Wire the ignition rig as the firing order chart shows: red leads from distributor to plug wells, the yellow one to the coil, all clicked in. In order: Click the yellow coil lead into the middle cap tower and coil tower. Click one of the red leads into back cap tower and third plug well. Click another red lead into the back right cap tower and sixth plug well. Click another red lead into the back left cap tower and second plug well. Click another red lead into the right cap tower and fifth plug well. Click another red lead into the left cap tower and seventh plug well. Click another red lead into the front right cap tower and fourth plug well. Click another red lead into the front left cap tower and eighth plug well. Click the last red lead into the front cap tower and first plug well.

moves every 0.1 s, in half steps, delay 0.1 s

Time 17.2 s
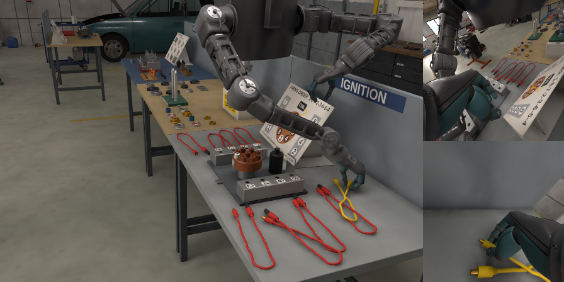C523 R639669555507598517592500462010t515531624i522556626m504555625r487551622e531585562 L611595594503598521599500483025t515473624i521433625m504433625r488433622e688533644

hold
R500504500t501517495i499491497m501497499r501500500
R500512500t501509498i499499499m501503500r500506500
R500514500t500500499i500508499m500509500r500510500
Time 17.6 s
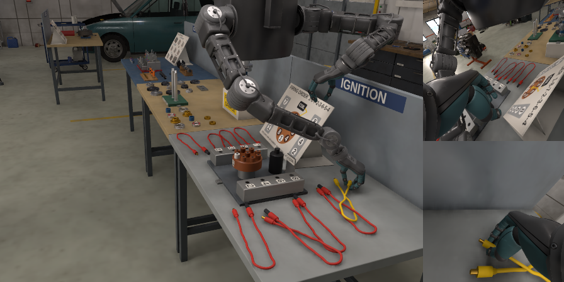C523 R639669554507598517592500462011t515530625i522556626m504555625r487550622e531585563 L611595593503598521599500483025t515473624i521433625m504433625r488433622e688533644

R499514503t500497500i500512500m500512501r499513501
Rt500496500i499510500m500512502r500512501e506498498
Rt500496500i499505500m500511502r500510501
R496506501t500496500m500510502r501512501
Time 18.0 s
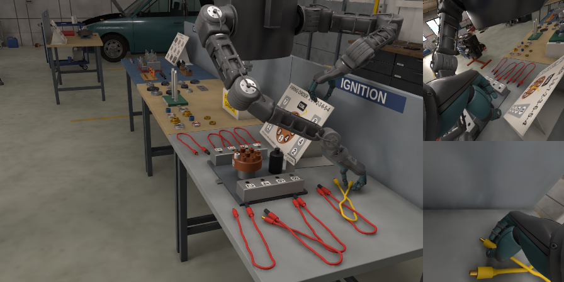C523 R640670554507598516592499462022t515529624i521567626m504562623r488559620e532584562 L611595593503598521599500483025t515473624i521433625m504433625r488433622e688533644

R495498504i500499500m500509503r500513501
R496484501m500508503r500512501
R500472500t500500501m500506503r500506501
R502472499t500501500m500499500r500497500
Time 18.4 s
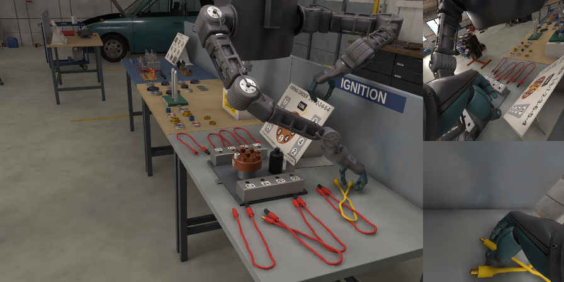C523 R639668555507598516592500462029t515525624i521567626m504572626r488573621e530584561 L611595594503598521599500483025t515473624i521433625m504433625r488433622e688533644

R500484500m500495499r500494500
hold
Rm500496499
hold
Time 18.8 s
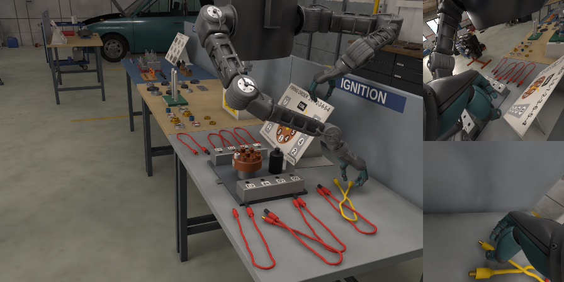C523 R639665555507598517592500462026t515526624i521567626m504568625r488568621e529583560 L611595594503598521599500483025t515473624i521433625m504433625r488433622e688533644

R502500499500502500500
R502502499499510503500
R500506500497518503500
R501516502498516501500
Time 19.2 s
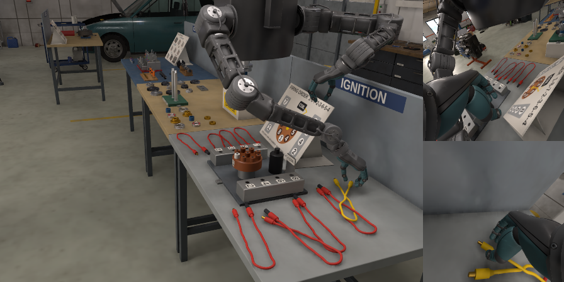C523 R639665554507599515590501456025t515526624i521567626m504567625r488568621e529584561 L611595593503598521599500483025t515473624i521433625m504433625r488433622e688533644

R501526504
R503524501
R503518503
hold
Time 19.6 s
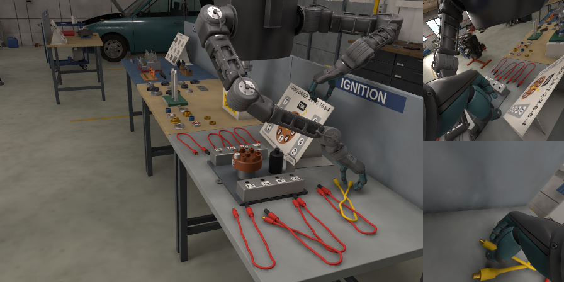C523 R640669555508599515588500453025t515526624i521567626m504566624r488568621e531586564 L611595593503598521599500483025t515473624i521433625m504433625r488433622e688533644

hold
R497506503m500502501
hold
Rm500502502r499500500
Rt500504500i500494500m500497501r500496500
R497508503
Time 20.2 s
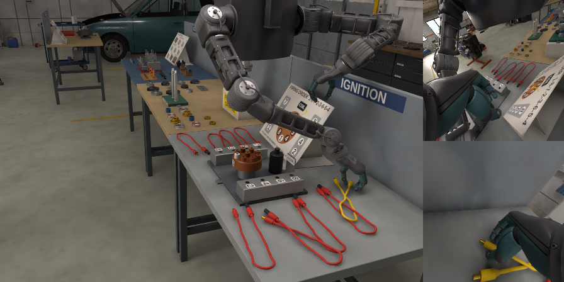C523 R640669554508599514588499453024t515527624i521566626m504565625r487567621e531586564 L611595593503598521599500483025t515473624i521433625m504433625r488433622e688533644

Ri500494500m500496501r500496500
R495510504501500502500t500504501i500494500m500496501r500496500
Rt500504500i500494500m500497501r500496500
Rt500499500i500494500m500496501r500496500
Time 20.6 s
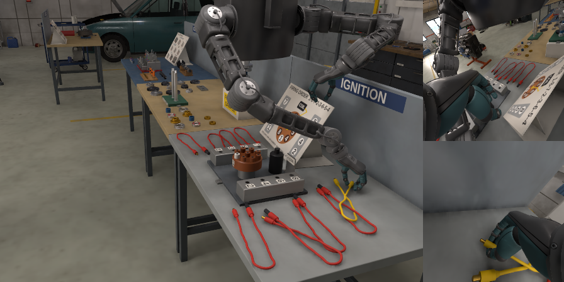C523 R641669554508599514588499453014t515530625i521559626m504561625r488561621e531586564 L611595593503598521599500483025t515473624i521433625m504433625r488433622e688533644

Ri500499499m500496500r500496500
Rm500496501r500496500
R492506502m500496501r500495500
R492496502t500505499i500496499m500501500r500494500
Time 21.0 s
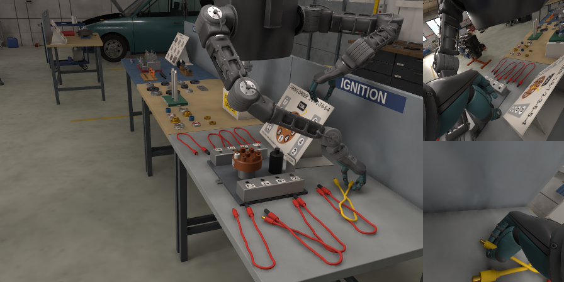C523 R640669554508599514588499453014t515528625i521558625m504556625r488556621e531586564 L611595593503598521599500483025t515473624i521433625m504433625r488433622e688533644

R492494502t501515496i500492498m500500499
Rt502522493i499488496m500497497
Rt502524492i499486495m500494498
hold
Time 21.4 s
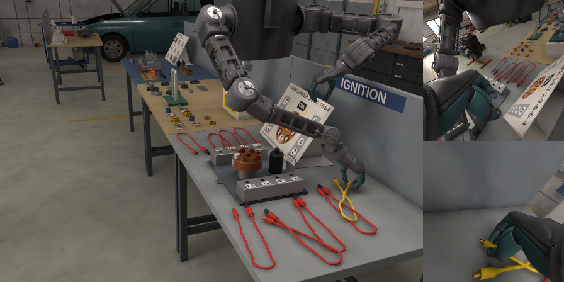C523 R639669555508599514588500453010t515532624i521557626m504557625r487553622e530586563 L611595594503598521599500483025t515473624i521433625m504433625r488433622e688533644

Rt502522492r500498500
R500496500t502523492i499485494m500493497r500497500
R496478499500496500500i499484494
R487458494500492500500
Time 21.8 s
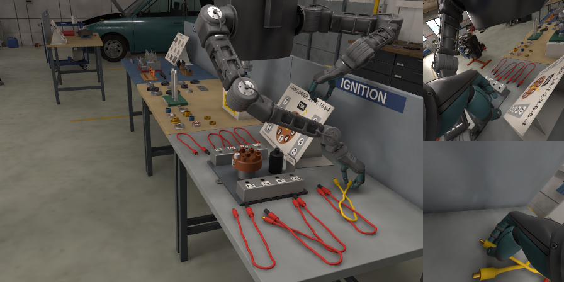C523 R639667555507599515589500454010t515532624i522556626m504557625r487552623e529586563 L611595594503598521599500483025t515473624i521433625m504433625r488433622e688533644

R470446487500482500500e459470450
R455446479500472500500t502521493i498486495r500497499
R441454473500464500500t502519494i498487495
R431460470502460499500t502521493i498486495
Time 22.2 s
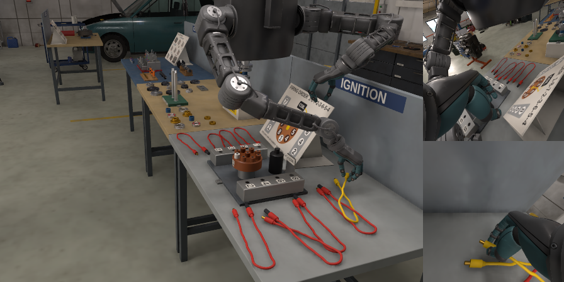C523 R631657551505599515595500470010t515532624i522556626m504557625r487552623e520579552 L611595593503598521599500483025t515473624i521433625m504433625r488433622e688533644

R424468468503460501500t502524492i498484494m501493497r501497499
R421474465501460502500t502525491
R421482465501458502500m501492497
R419484465500458500500t502525491i500483493
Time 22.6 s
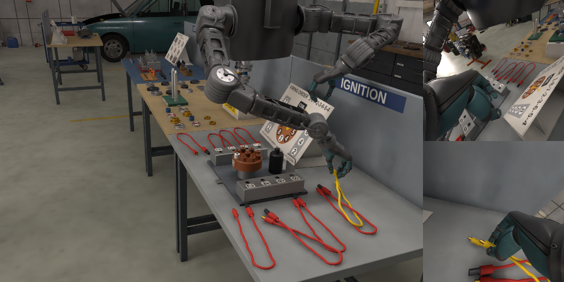C523 R615651545500599516600501497010t515532624i520557627m504557625r487551623e508571544 L611595594503598521599500483025t515473624i521433625m504433625r488433622e688533644

R422486467502458499500
R420490467502460499500
R422492467502460499500e463490495
R421494465500460500500
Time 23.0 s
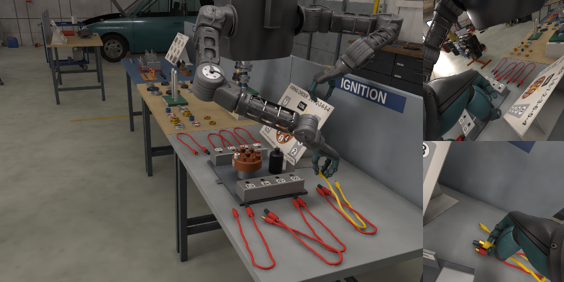C523 R599649538496599516597499525010t515532625i523555626m505557626r487552623e498570543 L611595594503598521599500483025t515473624i521433625m504433625r488433622e688533644

R423494464501458502500
R424498468501460502500
R432498474500462500500
R441500475500466500500
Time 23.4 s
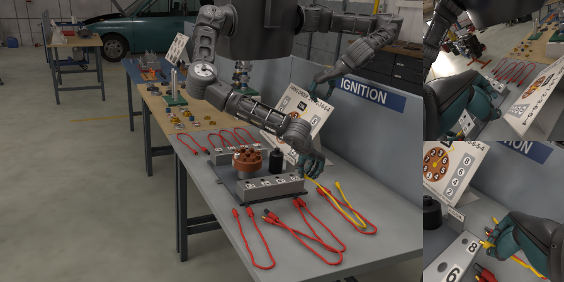C523 R584648531492599514586500551010t515532625i523555626m505557626r487552623e493568543 L611595594503598521599500483025t515473624i521433625m504433625r488433622e688533644

R455500479500474500500t501519494i497488495m500493497r500496498
R468500485501482502500
R480500492499490503500
hold
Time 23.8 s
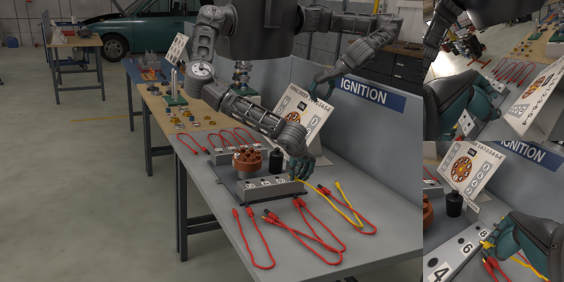C523 R577648528490599513578500563010t515531625i521555626m504556626r486551623e493568543 L611595594503598521599500483025t515473624i521433625m504433625r488433622e688533644

hold
hold
R503500501
R505500503 B500499499
R509500503 B499497498
